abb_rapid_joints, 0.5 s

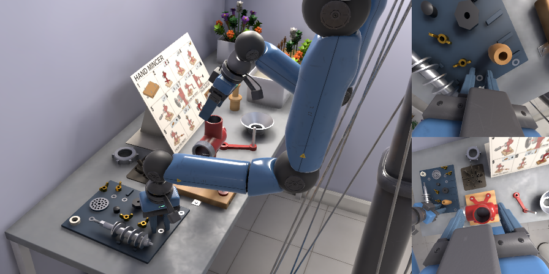R joints -44 1 127 -18 -107 35, 403 7 262, 44 2 -90, 2 -100 -1, 78. L joints 12 -2 90 7 -83 -59, 431 261 22, 9 -10 -99, -73 -69 0, 25. Torso joints 845. Base. Camera -55 1015 901, 35 -75 -55, -90 -43 1
T_ROB_R: MoveAbsJ [-44.0,0.7,127.2,-17.7,-107.2,34.9], vmax, fine, tool0;
T_ROB_R: g_MoveTo 77.7;
T_ROB_L: MoveAbsJ [11.5,-2.4,89.7,6.6,-83.3,-58.7], vmax, fine, tool0;
T_ROB_L: g_MoveTo 25.4;
Set_torso [844.6];
Set_base [0.0,0.0,0.0];

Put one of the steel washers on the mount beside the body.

T_ROB_R: MoveAbsJ [-44.0,0.8,127.2,-17.7,-107.2,34.9], vmax, fine, tool0;
T_ROB_L: MoveAbsJ [11.5,-2.4,89.5,6.6,-83.1,-58.7], vmax, fine, tool0;
T_ROB_L: g_MoveTo 0.4;
